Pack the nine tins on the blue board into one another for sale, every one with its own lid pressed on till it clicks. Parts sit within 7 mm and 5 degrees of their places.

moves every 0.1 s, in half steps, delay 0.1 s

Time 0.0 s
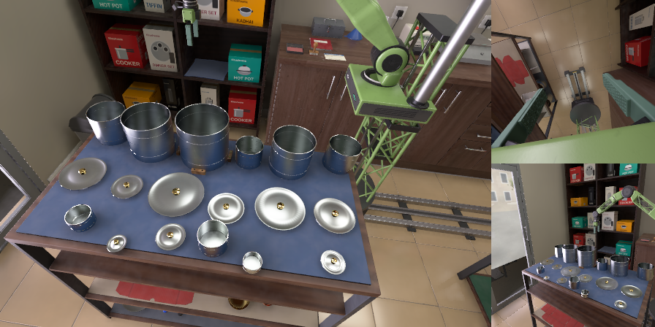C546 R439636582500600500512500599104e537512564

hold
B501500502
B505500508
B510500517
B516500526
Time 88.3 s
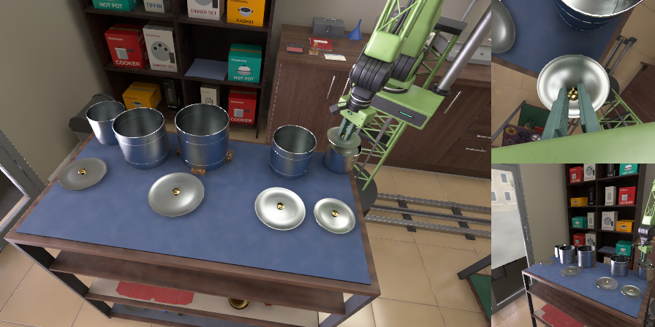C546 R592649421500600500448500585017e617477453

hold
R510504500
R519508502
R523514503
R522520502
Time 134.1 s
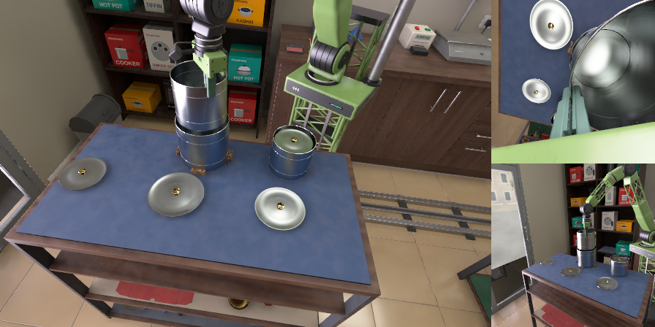C546 R480608407500600500452500588002e540471473

R500550503
R499556501
R500556500
R501552499
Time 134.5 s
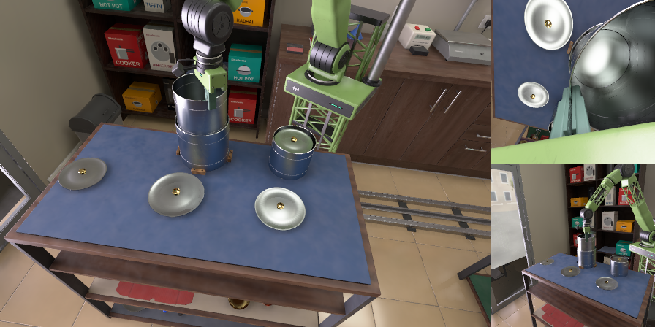C546 R480619407500600500452500588002e536475468

R501548496
R504548493
R507552493
R505546491
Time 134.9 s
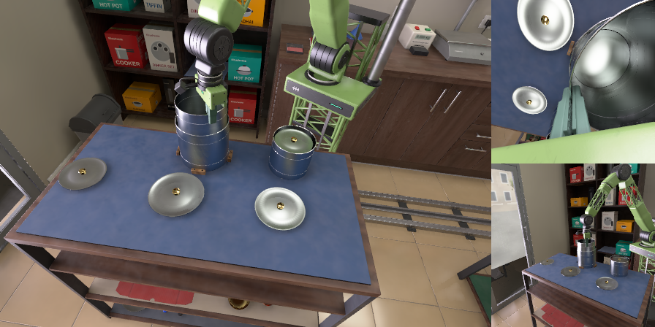C546 R480631406500600500452500588002e531480462

R504534493
R504518493496500496500
R505508491485500492500
R507504490477500487500
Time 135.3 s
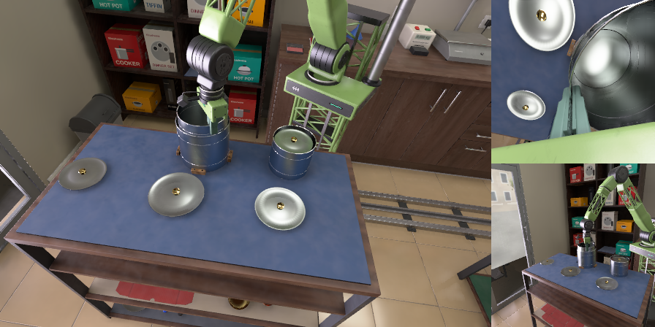C546 R481639406500600500452500588002e528484458

R508500485471500485500
R506502487474500484500
R505508488
R504514490
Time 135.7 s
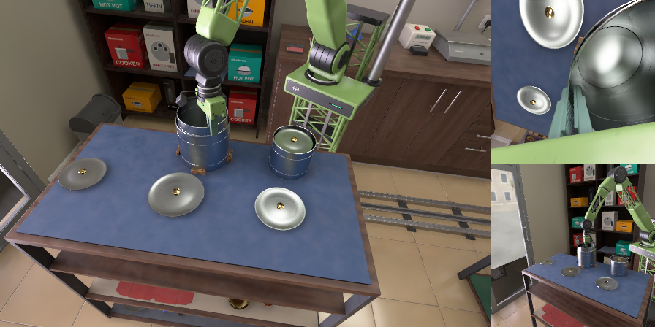C546 R481640405507599488452514587006e525484461

R505516491
R505510491
R505504491
hold
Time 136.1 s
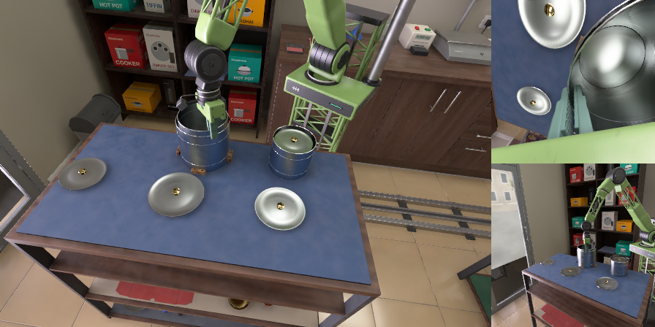C546 R481643405508599487452515586007e523485460

hold
R503512494501500501500
R501526499510500507500
R501538499516502509500
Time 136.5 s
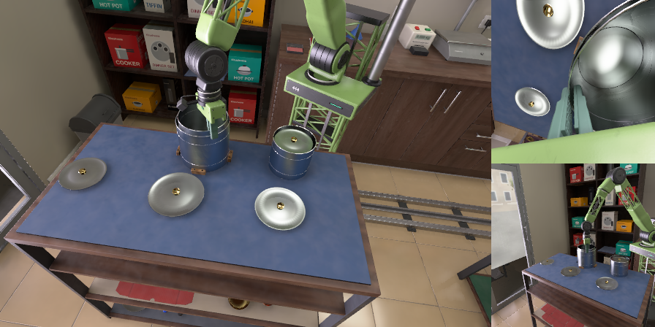C546 R481643405505599490451511587006e523486459

R500550500517502508500
R500542497510502504500
hold
R501518499499502499500
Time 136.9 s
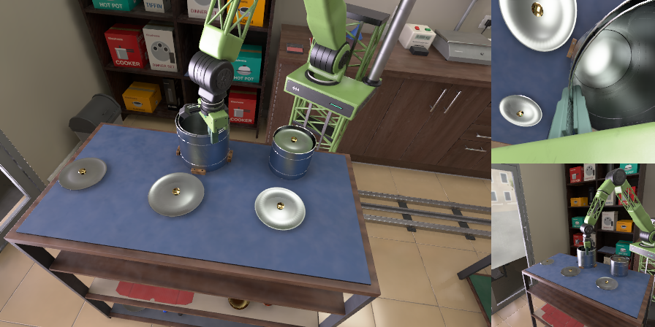C546 R481648405500600500451500587005e524489453

hold
hold
R501528496
R503538497
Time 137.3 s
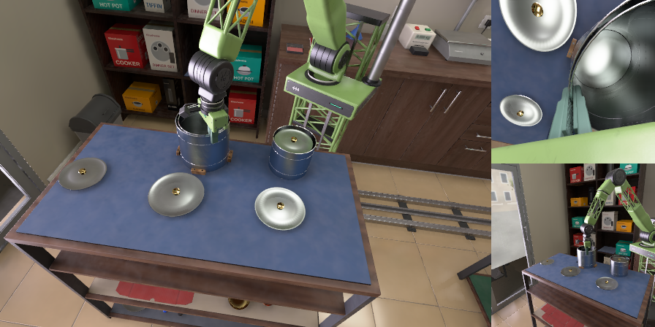C546 R481648406500600500451500587005e524489453

R501548496
R500546497
R500536497
hold
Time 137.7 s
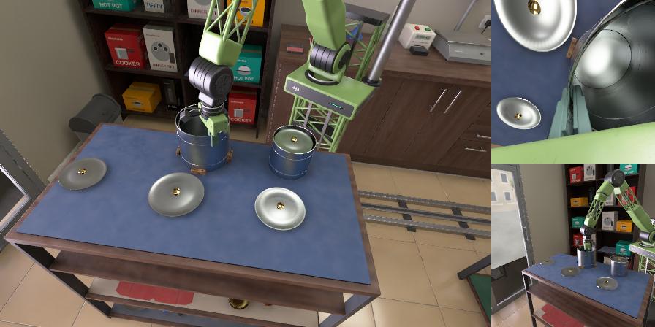C546 R481652406500600500451500587005e522491451

hold
hold
R501512496
R501502496500502500510
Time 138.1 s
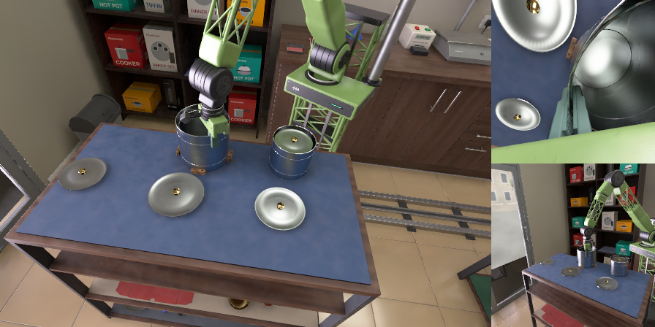C546 R481653406500600500451500587004e522491451

R501500496
R501498499
hold
R500496500
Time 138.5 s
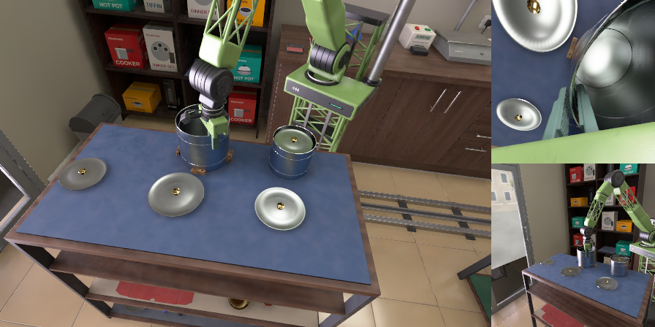C546 R481652405500600500452500588015e522491451

R500490500
R500476500
R500454500
R499438501
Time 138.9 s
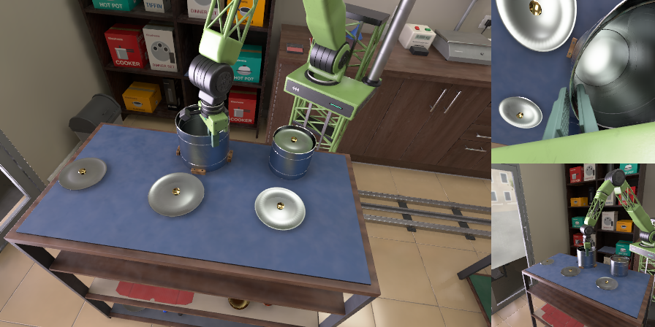C546 R481649405500600500452500588015e523490452

R496438507
R491452516
R478474537
R468490560
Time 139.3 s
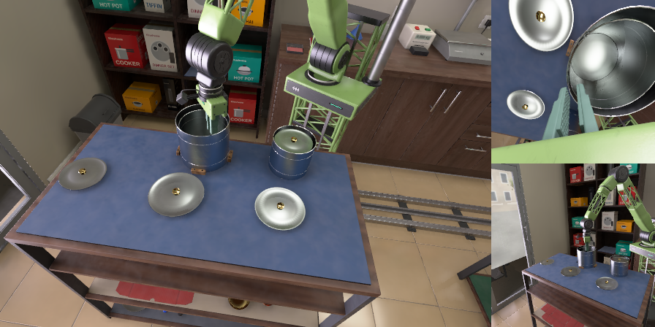C546 R480637408500600500452500588015e528483459

R457498577
R454500585
R456500582
R461502570500500500500
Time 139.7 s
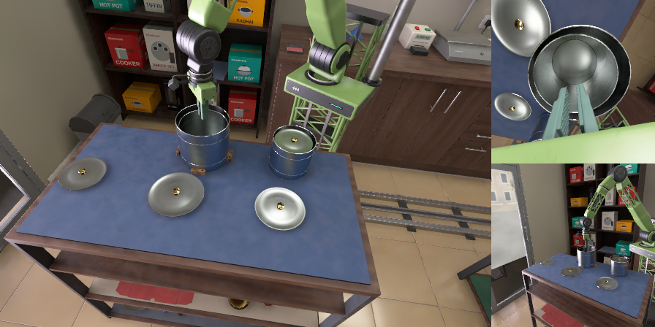C546 R470636425500600500452500588015e524481469

R473500548
R483500531
R494500513
hold
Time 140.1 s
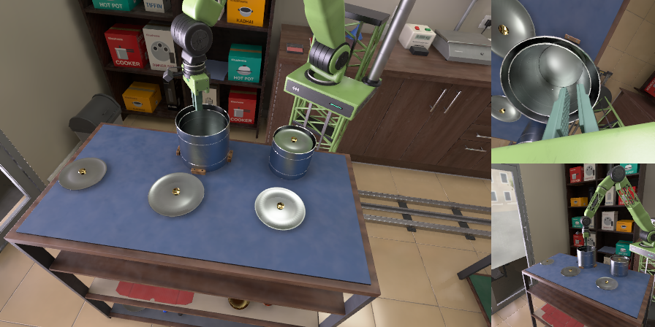C546 R465636434500600500452500588015e520480476

hold
R500500500
hold
R500506500
R499514501
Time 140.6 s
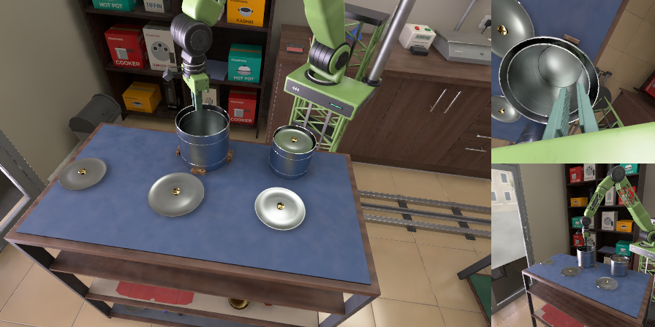C546 R465636434500600500452500588015e520480476

R497526503
R496540504
R495544506
R493536507
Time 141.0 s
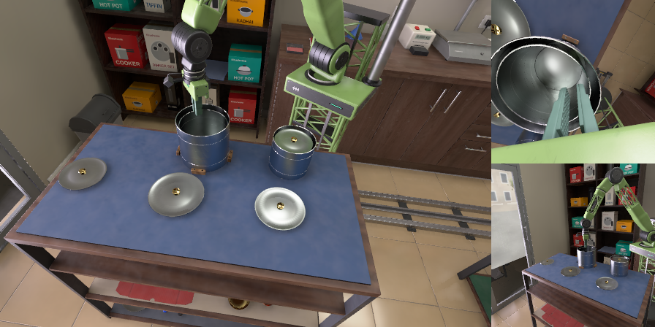C546 R464643435500600500452500588015e516482474

R495524509
R495514509
R495508509
R495504509
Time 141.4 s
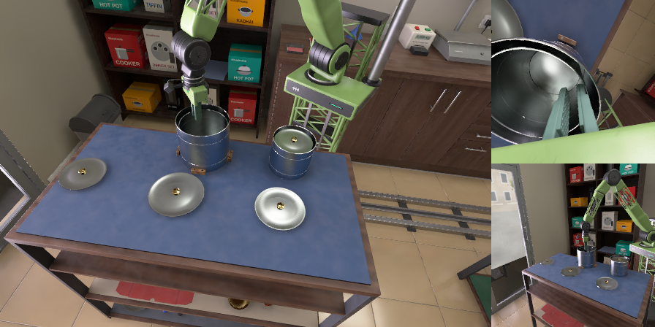C546 R463648437500600500452500588014e512486472

R496502507
hold
hold
R500500500
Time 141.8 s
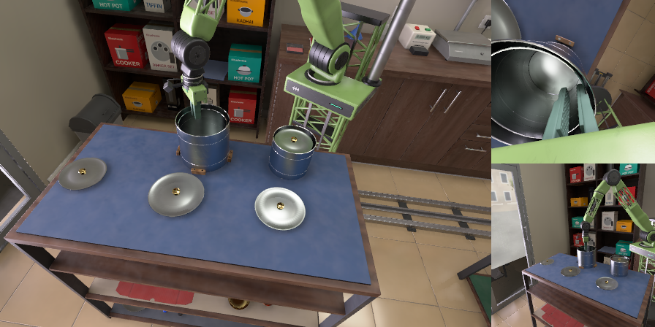C546 R463648438500600500452500588015e511486473

hold
R501498499
R503494494
R503486494
R501478499
R499464499
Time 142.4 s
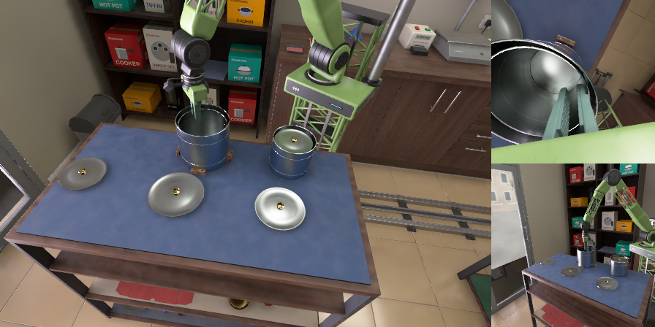C546 R463647437500600500452500588015e513485473

R496446499
R483444492500500500521
R461456484500498500500
R436478470
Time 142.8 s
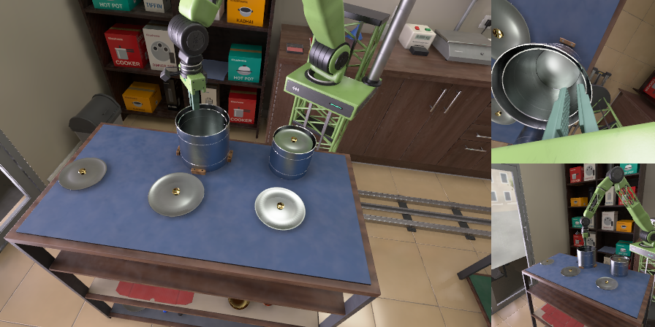C546 R462636437500600500452500588015e517480477

R417492461500498500500
R408502458500496500500
R404510457
R406520458500498500500
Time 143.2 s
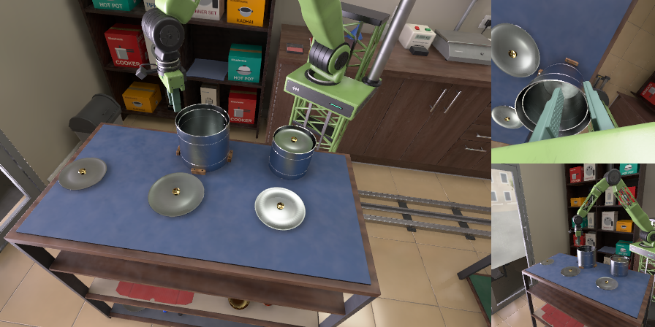C546 R445633429500600500450500587036e510486474

R408530458
R410540460499496501500
R413546459
R414548461499498501500
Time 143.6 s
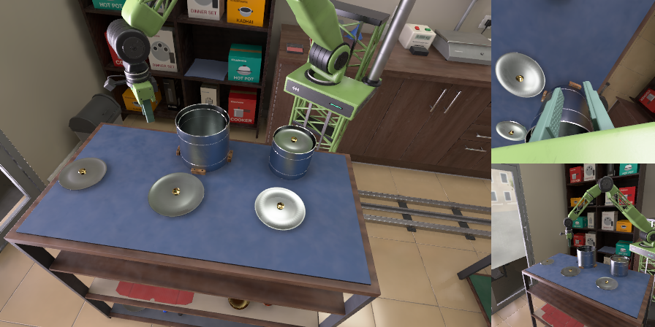C546 R425639420501600500448500586036e496499468

R414550461499498501500
R416550462500496500500
R416550462
R414552461500498503500
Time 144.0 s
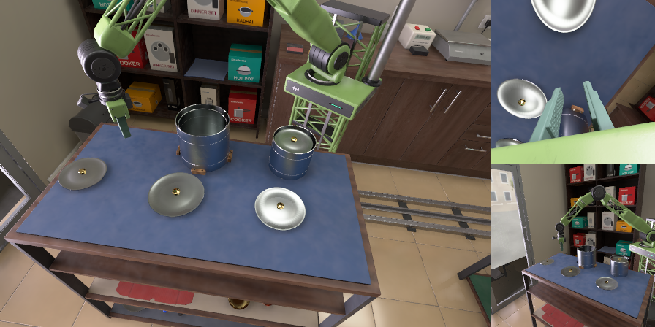C546 R406650411501600500446500584036e483516461

R413550462500498503500
R414550461499498501500
R414550461499498501500
R420548463499496501500
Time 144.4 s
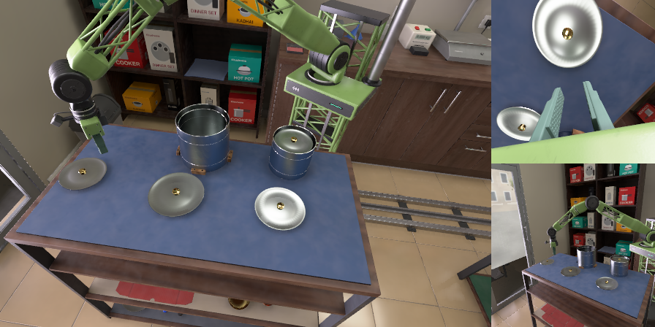C546 R387660403501600500445500584036e470537455

R429542466
R445532475
R464522484
R481512491
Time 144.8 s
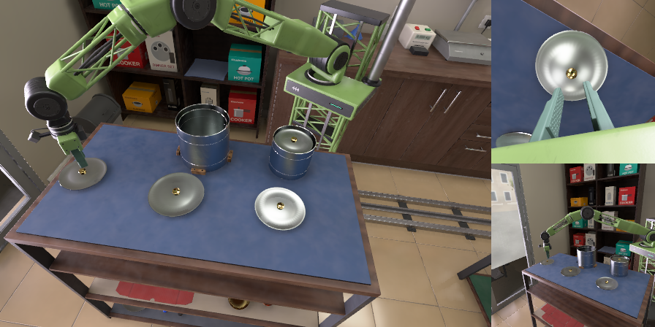C546 R372669396501600500444500583036e461558451

R493504496
hold
hold
R500510497
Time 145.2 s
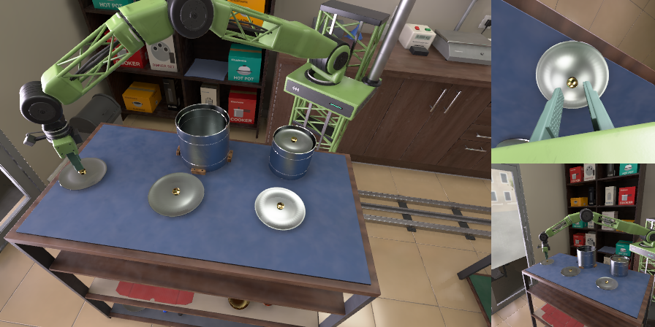C546 R370671395500600500444500583036e460562450

R500520497
R500532497
R500536500
R500532500
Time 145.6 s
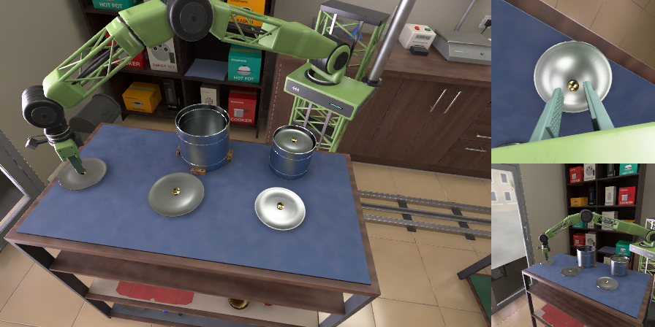C546 R370674394500600500444500583036e459564450

R500522500500498500485
R500512500
R500508500500500500500
R500504500
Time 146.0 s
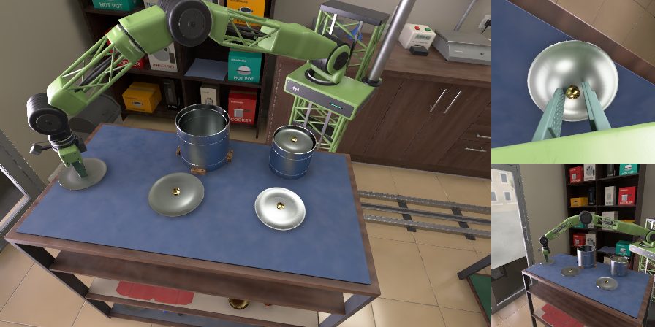C546 R369680394500600500443500582026e458567449

R500502500500500500480
hold
hold
hold
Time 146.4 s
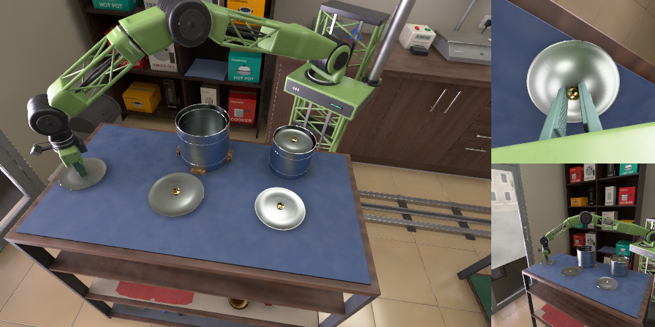C546 R369681394500600500443500582020e458567449

hold
hold
R500488500
R503474500
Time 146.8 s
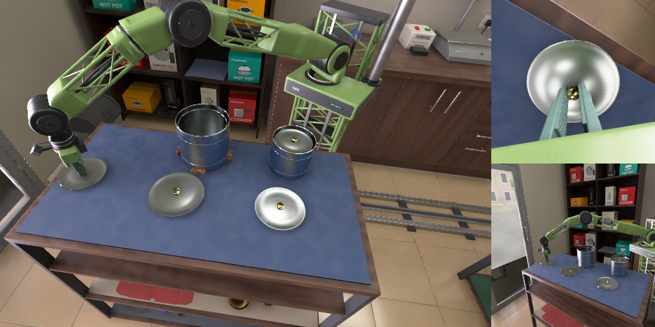C546 R369680394500600500443500582019e458567449

R518456500
R538444502
R561436504
R580436504
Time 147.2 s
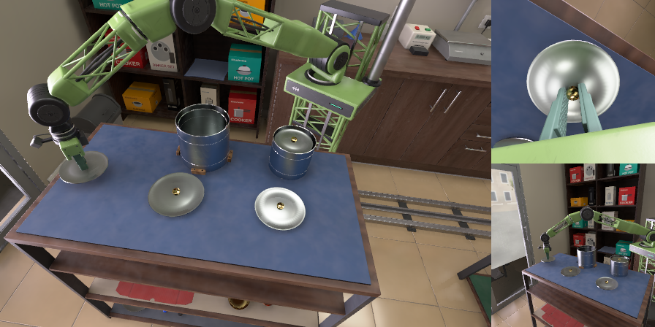C546 R375671395500600500443500582019e462558450

R590438505
R590438508
R588438507
R590438505
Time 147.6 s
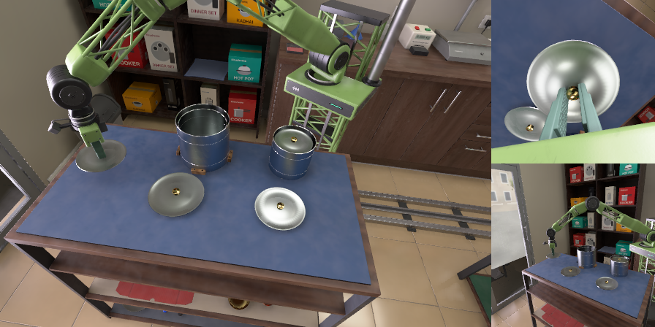C546 R394657396500600500443500582019e474535451

R590438508
R588438507
R590438505
R590440505
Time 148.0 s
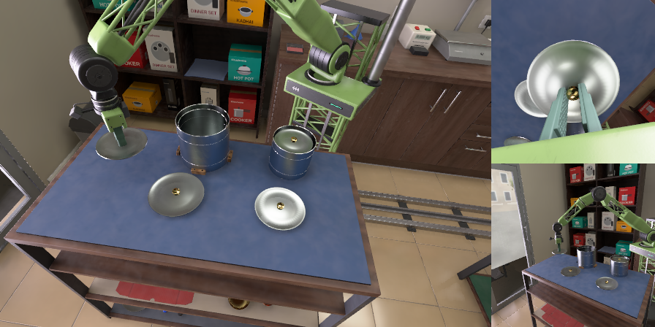C546 R414644397500600500443500582019e488516454

R591444506
R597454506
R601468507
R604482507
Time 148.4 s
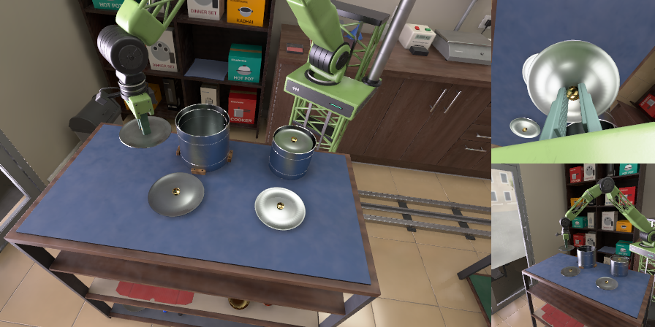C546 R434633398500600500443500582019e503500457

R607494507
R608498505
R607498507
R607500507
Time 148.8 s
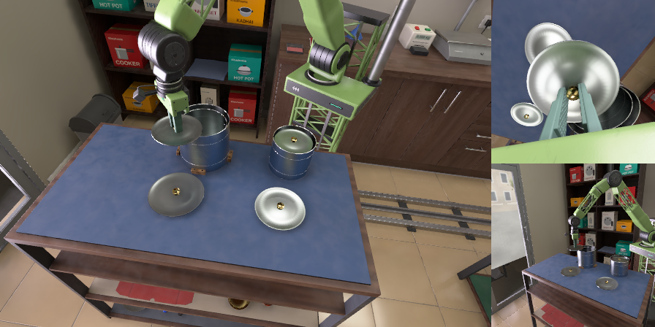C546 R457632400500600500443500582019e517490458

R607500507
R608498508
R608498508
R607498507
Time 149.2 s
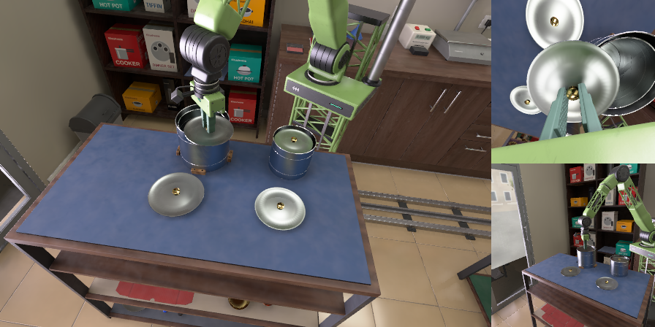C546 R481632402500600500443500582019e530482459

R607500507
R608500505
R608504505
R607506507
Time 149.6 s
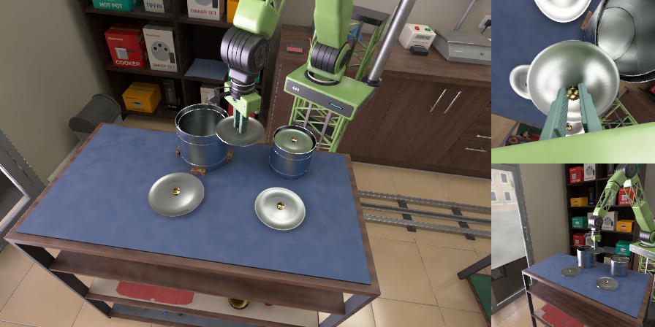C546 R505632403500600500443500582019e543476460

R605512508
R605516508
R605520506
R604520507
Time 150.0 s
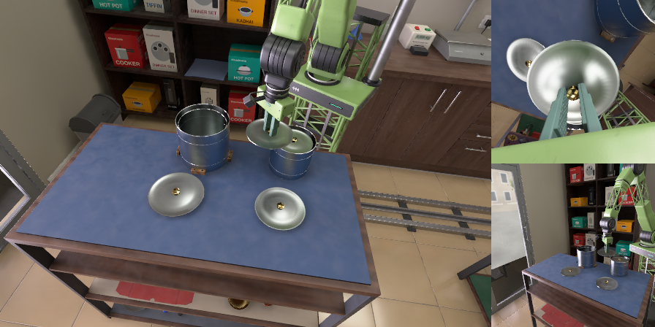C546 R528635405500600500443500582019e555473458

R595520508
R581518505
R557512503
R536508502
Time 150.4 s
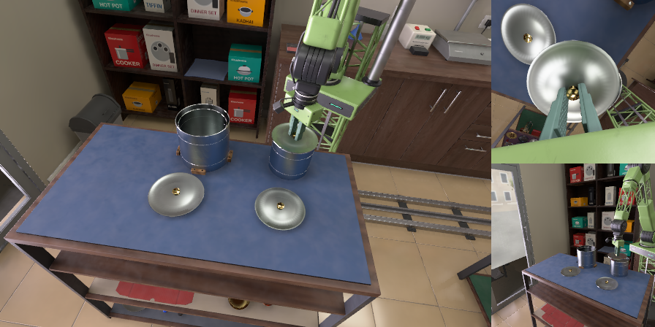C546 R547639406500600500443500582019e565472455

hold
R504500501
hold
R500500500
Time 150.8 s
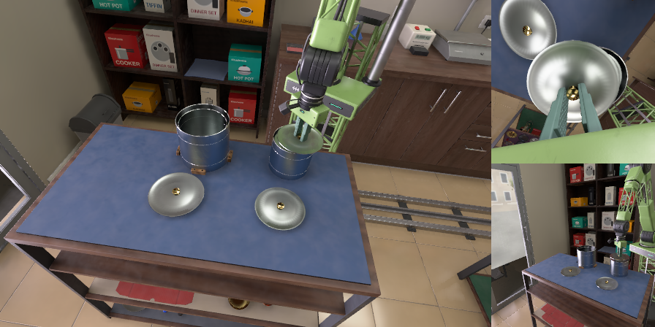C546 R550640406500600500443500582019e568472454

hold
hold
R499500510
R497500521
